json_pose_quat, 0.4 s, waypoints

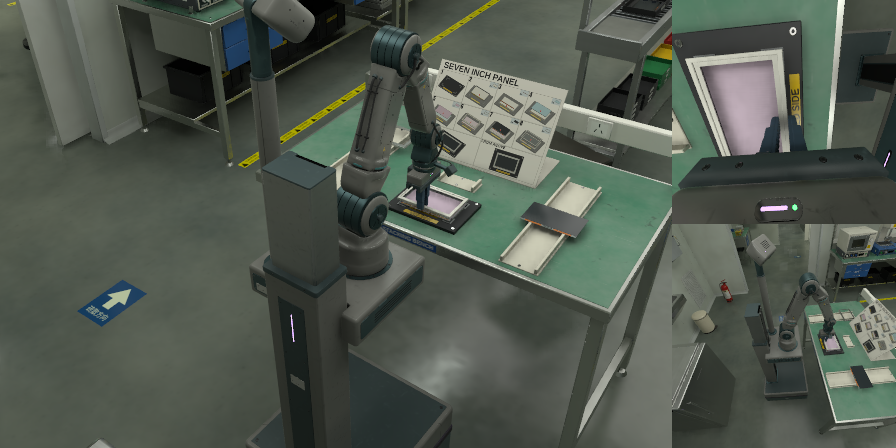R 373 14 43, -1 0 -100, -100 -3 1, 12. Base. Camera -1066 -863 1218, 62 51 -60, 62 -78 -3
{"arm": {"position": [0.373, 0.014, 0.043], "rotation": [0.003, 0.719, -0.695, -0.002], "gripper": 0.012}, "base": [0.000, 0.000, 0.000]}

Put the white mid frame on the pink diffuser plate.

{"arm": {"position": [0.374, 0.013, 0.039], "rotation": [0.005, 0.721, -0.693, -0.003], "gripper": 0.009}, "base": [0.000, 0.000, 0.001]}
